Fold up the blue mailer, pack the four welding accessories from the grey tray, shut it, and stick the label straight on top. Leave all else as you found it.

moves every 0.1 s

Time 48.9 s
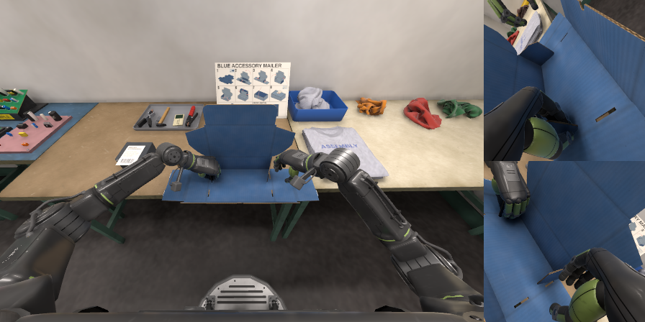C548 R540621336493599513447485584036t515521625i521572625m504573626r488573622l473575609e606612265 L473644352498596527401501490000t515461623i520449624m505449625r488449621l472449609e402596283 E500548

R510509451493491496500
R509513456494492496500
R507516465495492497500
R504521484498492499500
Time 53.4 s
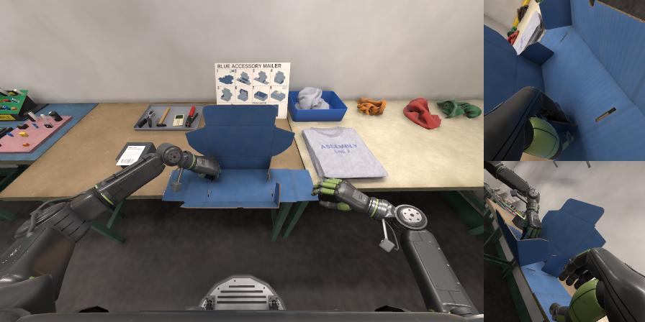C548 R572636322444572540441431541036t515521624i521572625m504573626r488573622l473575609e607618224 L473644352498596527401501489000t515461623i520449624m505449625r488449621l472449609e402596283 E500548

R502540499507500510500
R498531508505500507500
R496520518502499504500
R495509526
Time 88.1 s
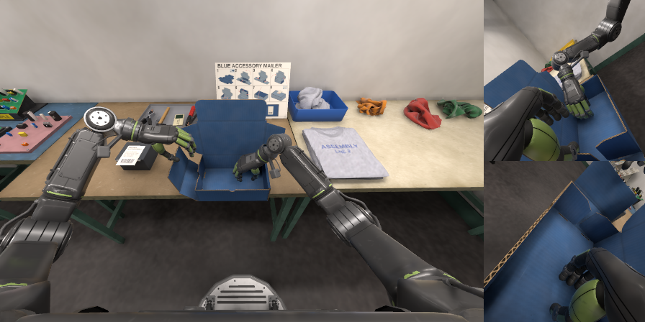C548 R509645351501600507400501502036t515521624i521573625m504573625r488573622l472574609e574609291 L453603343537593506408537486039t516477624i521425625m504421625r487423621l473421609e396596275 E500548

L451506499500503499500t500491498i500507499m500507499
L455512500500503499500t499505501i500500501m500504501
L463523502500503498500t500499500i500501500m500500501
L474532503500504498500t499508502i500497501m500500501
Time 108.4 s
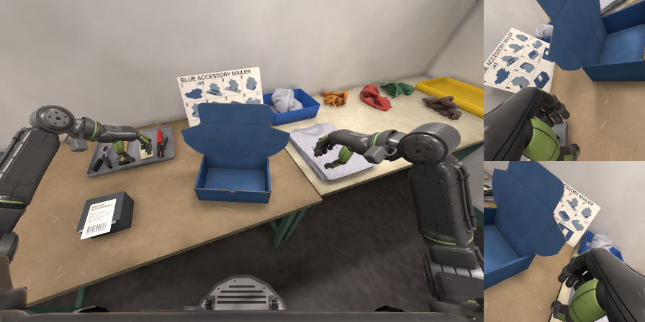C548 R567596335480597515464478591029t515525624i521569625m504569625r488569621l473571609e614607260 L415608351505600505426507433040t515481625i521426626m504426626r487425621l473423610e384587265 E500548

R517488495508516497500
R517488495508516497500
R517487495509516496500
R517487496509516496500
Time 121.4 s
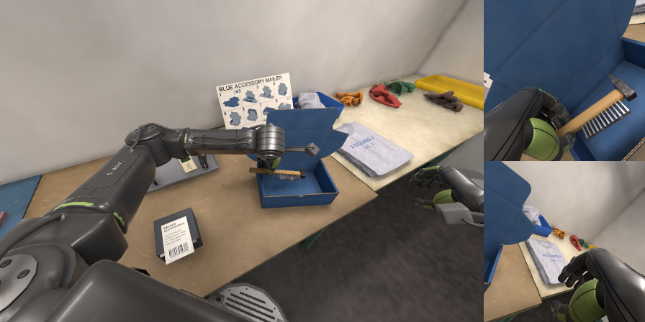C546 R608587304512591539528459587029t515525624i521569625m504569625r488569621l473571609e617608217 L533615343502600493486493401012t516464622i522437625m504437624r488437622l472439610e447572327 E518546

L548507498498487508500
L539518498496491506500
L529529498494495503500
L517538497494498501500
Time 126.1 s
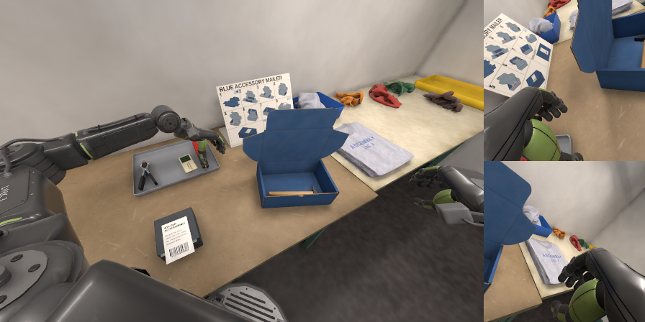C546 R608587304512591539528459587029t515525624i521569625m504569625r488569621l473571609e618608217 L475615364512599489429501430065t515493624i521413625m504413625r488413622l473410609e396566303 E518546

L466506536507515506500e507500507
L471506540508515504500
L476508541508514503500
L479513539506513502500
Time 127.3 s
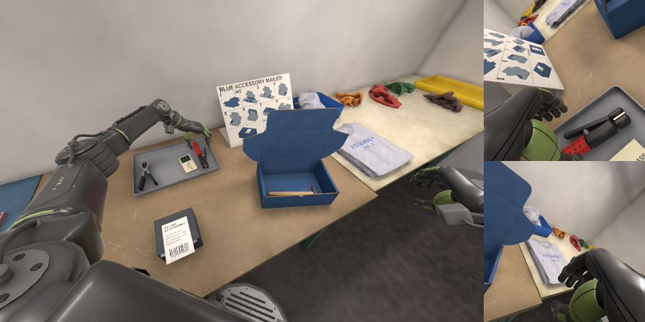C546 R608587304512591539528459587029t515525624i521569625m504569625r488569621l473571609e618609217 L455629396503600501408504462065t515493624i521413625m504413625r488412622l473410609e414574316 E518546

L500522492t500491500i500504500m500502500
L500525493500501500500t500497500i500502500m500501500
L499521496t500493500i500505500m500503500
L500520497t500503500i500500501m500502500
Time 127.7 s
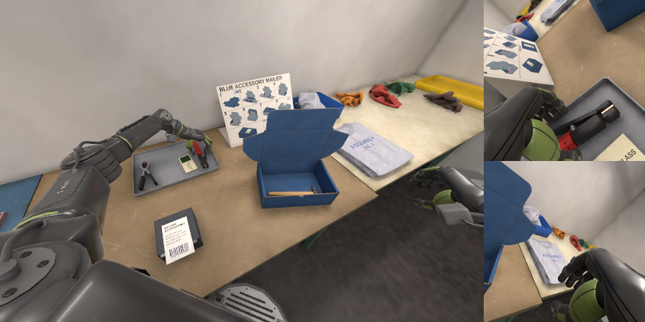C546 R608587304512591539528459587029t515525624i521569625m504569625r488569621l473571609e618609217 L455639393503600501407503463057t515487624i521416625m504415625r488415622l473414609e415578315 E518546

L500517498i500499500m500501500
L501510499i500498500
L500502499
L500499499
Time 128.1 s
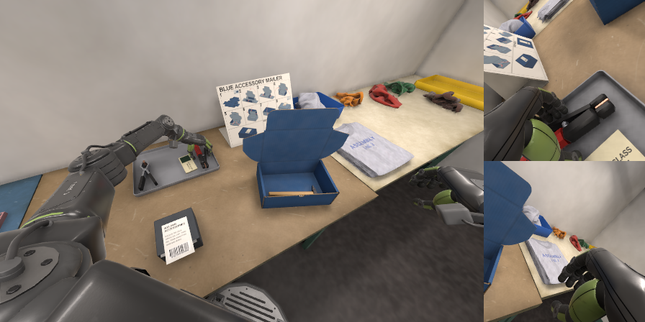C546 R608587304512591539528459587029t515525624i521569625m504569625r488569621l473571609e618609217 L455644393504600501407504463059t515490624i521416626m504416625r488415622l473414609e416581315 E518546

hold
Lt500495500i500505500m500505500r500505500l500505500
hold
Lt500495500i500505500m500505500r500505500l500505500
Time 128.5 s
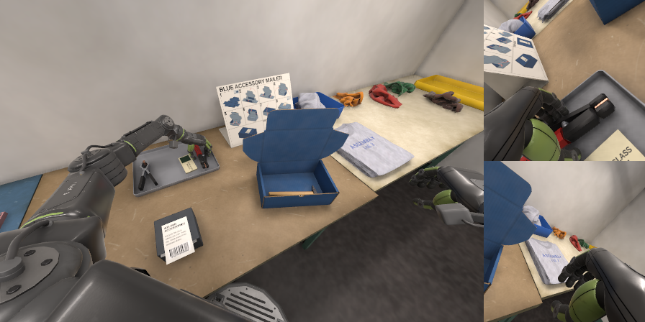C546 R608587304512591539528459587029t515525624i521569625m504569625r488569621l473571609e618609217 L455644393503600501407504463051t515486624i521420626m504420625r488419622l473418609e416581315 E518546

Lt500496500i500505500m500505500r500499500l500505500
Lt500496500i500505500m500505500r500499500l500505500
Lt500496500i500505500m500505500l500505500
Lt500496500i500506500m500500499l500505500
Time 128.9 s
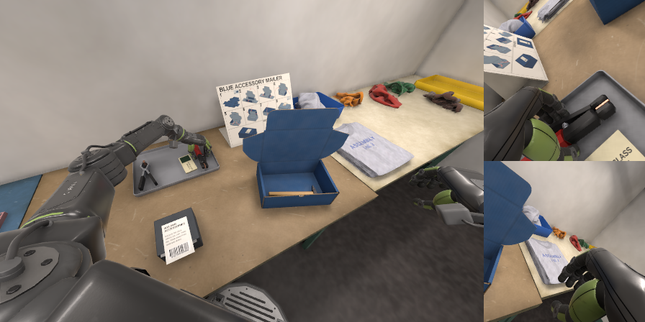C546 R608587304512591539528459587029t515525624i521569625m504569625r488569621l473571609e618609217 L455644393503600501407504463041t515482624i521426626m504425626r488418622l473424609e416581315 E518546

Lt500496500i500506500m500499500l500505500
Lt500496500i500506500l500505500
Lt500495499i500504499m500503500r500501500
Lt501483496i499509497m500506498r500502500
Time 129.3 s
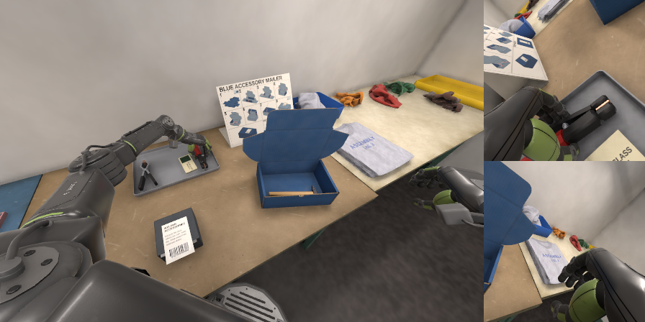C546 R608587304512591539528459587029t515525624i521569625m504569625r488569621l473571609e618609217 L455644393503600501407504463039t515480624i521429626m504425625r488419622l473430609e416581315 E518546

Lt503472492i499515496m500509498r500504500
Lt503470491i499516496r500504499
Li500518495m500509498r500504499l500501500
Lt502471491i500519495m500510498r500504499l500502500
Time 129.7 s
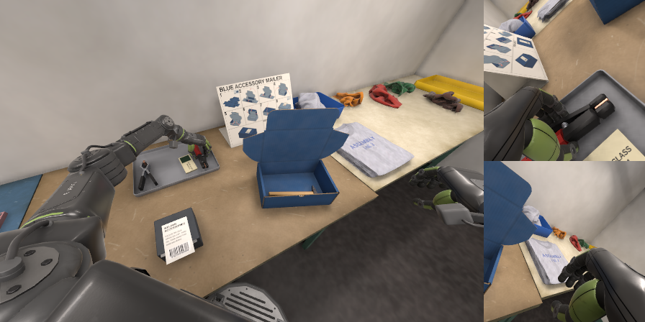C546 R608587304512591539528459587029t515525624i521569625m504569625r488569621l473571609e618609217 L455644393503600501407504463036t515478624i521429625m504425625r488422621l473430609e416581315 E518546

hold
Lr500503500
L500497499
L500486499e495491500
L501472498
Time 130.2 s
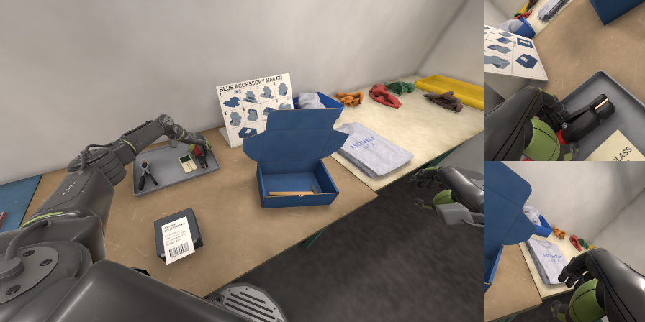C546 R608587304512591539528459587029t515525624i521569625m504569625r488569621l473571609e618609217 L455642393503600501407503463036t515478624i521429625m504426625r487422621l473432609e416579315 E518546

L503460495501498500500
L505455489500496500500
L509456481499493500500
L514461473498490499500
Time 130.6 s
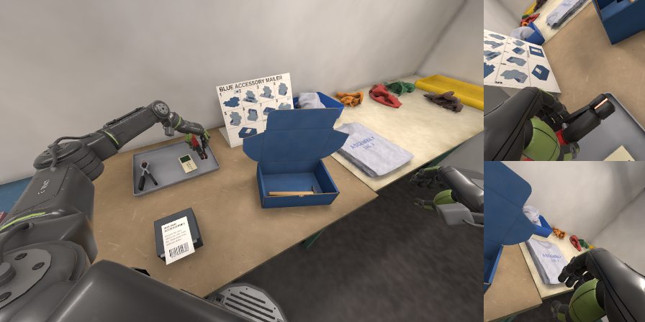C546 R608587304512591539528459587029t515525624i521569625m504569625r488569621l473571609e618608217 L457625389503600501409503458036t515478624i521429625m504426625r487423621l473432609e406572311 E518546

L519471465496488498500
L523481459493486498500
L527487458492485497500e484489486
L530489460492484496500e488491489
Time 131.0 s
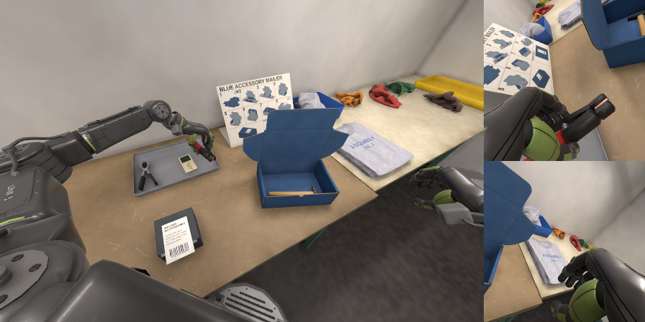C546 R608587304512591539528459587029t515525624i521569625m504569625r488569621l473571609e618609217 L467617372506600494420501440036t515478624i521429625m504426625r487423621l473432609e397567304 E518546

L535491463493484494500e494496494
L539494466493485493500e500500500
L541494468493486493500e503500504
L542495469494486493500
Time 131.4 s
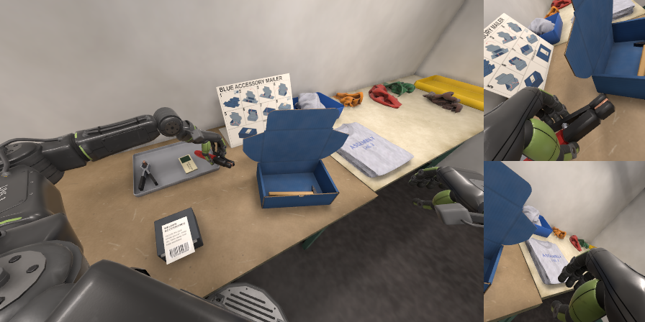C546 R608587304512591539528459587029t515525624i521569625m504569625r488569621l473571609e618609217 L483614357517598487435501424035t515478624i521429625m504426625r487423621l473432609e396565303 E518546

L542494469494485493500
L542495470494485493500
L544496477497485497500
L548498485500486501500
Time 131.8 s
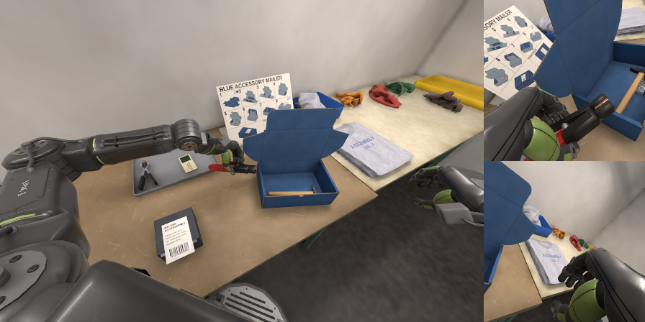C546 R608587304512591539528459587029t515525624i521569625m504569625r488569621l473571609e618608218 L502612346528595485454500411035t515478624i521429625m504426625r487423621l473432609e403569309 E518546

L552499495502486505500
L553500501504486509500e569507536
L554500503505487510500e576501531
L554501502505487510500e579498523
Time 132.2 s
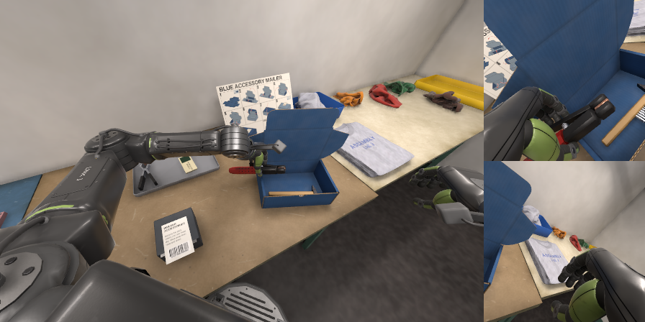C546 R608587304512591539528459587029t515525624i521569625m504569625r488569621l473571609e617608217 L524613346520598495473501404035t515478624i521429625m504426625r487423621l473432609e430573324 E518546

L553501503505487510500
L552501503505487510500
L549503504506488509500
L545508506507489508500
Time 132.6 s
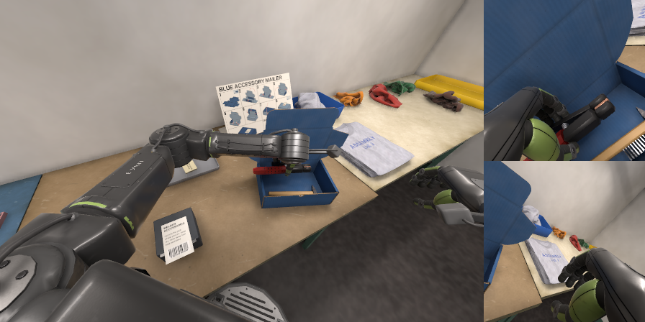C546 R608587304512591539528459587029t515525624i521569625m504569625r488569621l473571609e617608217 L547615348506600505491505401035t515478624i521430625m504426625r487423621l473432609e464572327 E518546

L535519511508493505500
L524529514509496503500e534509487
L512536515508499501500t501470490m501509497r500503500e521515489
L504537513505500500500e510517491
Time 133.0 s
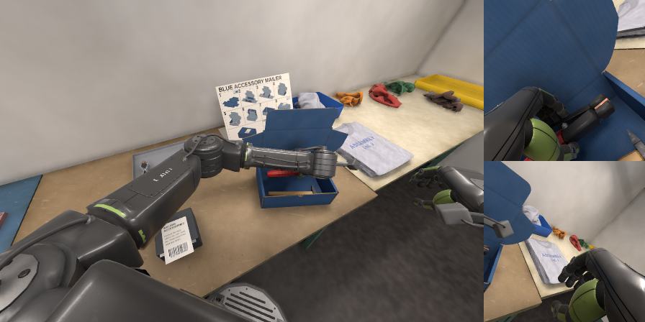C546 R608588304512591539528459587029t515525624i521569625m504569625r488569621l473571609e617608217 L559626354500599517498517401035t515478624i521430625m504426625r487423621l473432609e481576321 E518546

L499537509e505517493
L498532506
L497525503501500500500e501518493
L498518501e500518492
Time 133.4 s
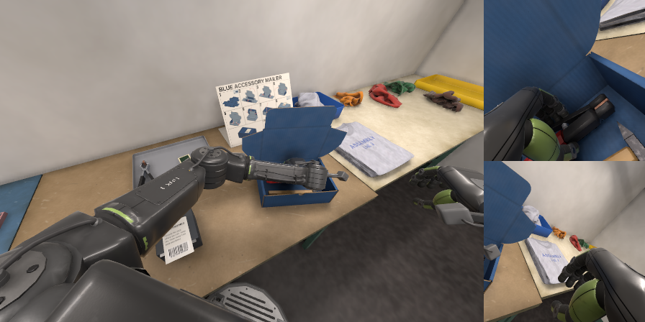C546 R608587304512591539528459587029t515525624i521569625m504569625r488569621l473571609e617608217 L559640357500598519498519402035t515478624i522430625m505426625r487423622l473432609e482583318 E518546

L498509500e500513494
Le500504498
hold
hold
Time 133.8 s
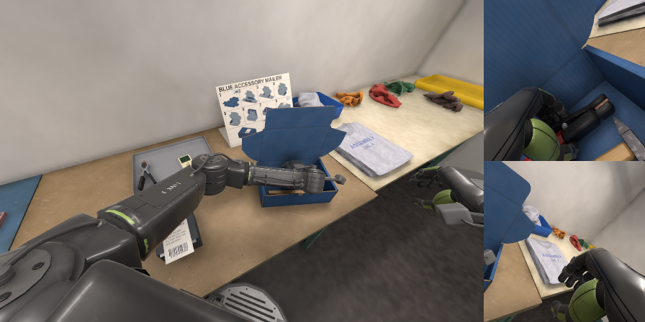C546 R608587304512591539528459587029t515525624i521569625m504569625r488569621l473571609e617608217 L559643357500598519498519402035t515478624i522430625m505426625r487423622l473432609e482586317 E518546

hold
hold
hold
L498498500
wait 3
L499499499t500484496i499509498m500504499r500502500
Lt499500500i500501500m500501500r500501500
Lt500502500i500498500m500498500r500498500l500498500
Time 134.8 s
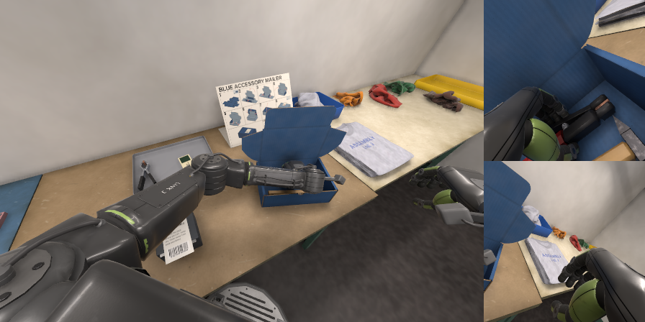C546 R608587304512591539528459587029t515525624i521569625m504569625r488569621l473571609e617608217 L559643357500598519498519402037t515480624i521429625m504426625r487423622l473432609e482586317 E518546

Lt500503500i500496500m500496500r500495500l500495500
Lt500503500i500496500m500495500r500495500l500495500
Lr500499500
Lt500502500m500496500r500504500
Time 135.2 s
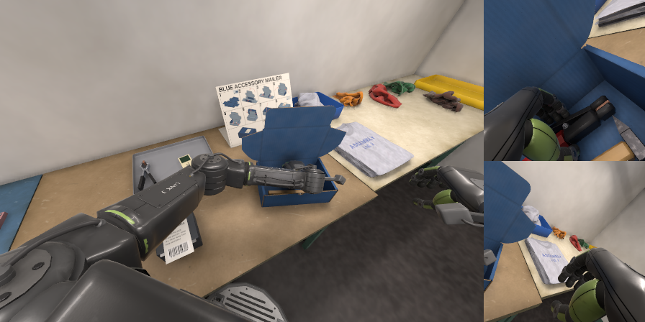C546 R608587304512591539528459587029t515525624i521569625m504569625r488569621l473571609e617608218 L559643357500598519498519402043t515482624i521425625m504423625r487418622l473427609e482586317 E518546

Lt500502500
hold
Lt500503500m500497500r500502500
Lr500502500
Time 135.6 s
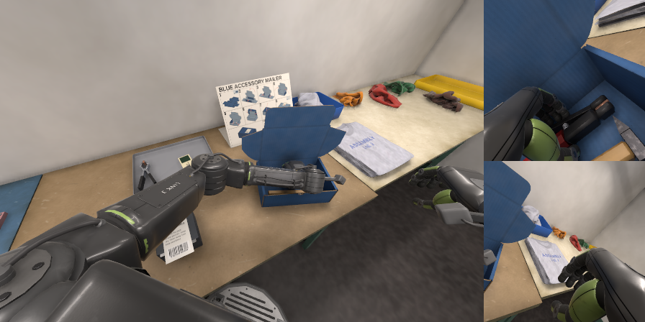C546 R608587304512591539528459587029t515525624i521569625m504569625r488569621l473571609e617608218 L559643357500598519498519402044t515483624i521425625m505422625r487422622l473427609e482586317 E518546

Lm500496500
Lr500502500
L498491500
L498477499499500499500t501502500m500497499r500502499
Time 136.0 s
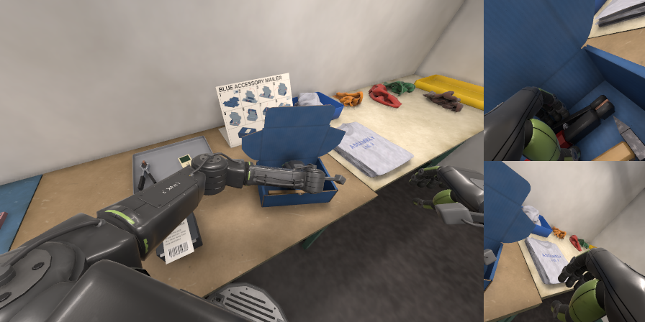C546 R608587304512591539528459587029t515525624i521569625m504569625r488569621l473571609e617608218 L559642357500598519498519402047t515485624i521425625m505420626r487423622l473427609e482586318 E518546

L497464495496499499500t500502500i500497500m500496499r500499500l500493500
L496458490492498500500t500501500m500496499r500498500e497479509
L492458485489499500500t499501500i500496500m500499500r500496500l500493500e492478510
L485460482488501498500m500502501r500497500l500496500
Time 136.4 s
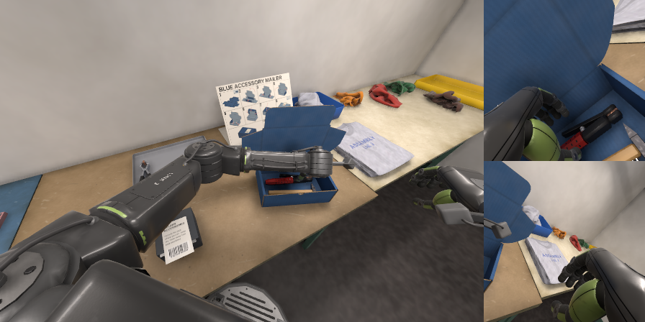C546 R608587304512591539528459587029t515525624i521569625m504569625r488569621l473571609e617608217 L557626353501600509500509400052t515486624i521422625m505416624r487421622l473420609e479578321 E518546

L474468484489505496500t500503500i500496500m500501501r500496500l500495500
L462480487492509493500l500497500
L454489489495512491500t500504500i500496500m499498500r500496500l500496500
L449494490496514490500l500498500
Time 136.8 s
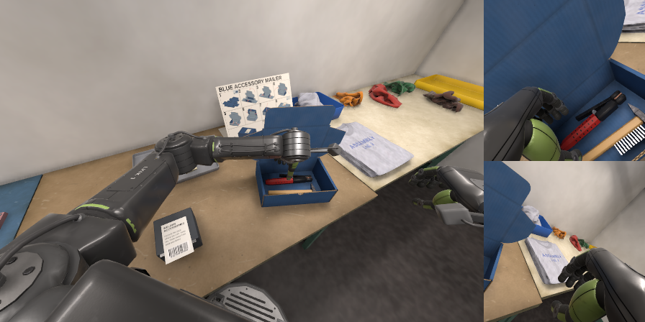C546 R608588304512591539528459587029t515525624i521569625m504569625r488569621l473571609e617609217 L543616347510599498488499401057t515489624i521418625m504417625r487417622l472415609e458578326 E518546

L448495490497515489500t500503500i500496500m500497500r500496500l500497500e423503495
L449495489497515489500
L449495490497515489500t500504500i500496500m500496500r500496500l501499500
L449496493497514490500t500503500l500498500
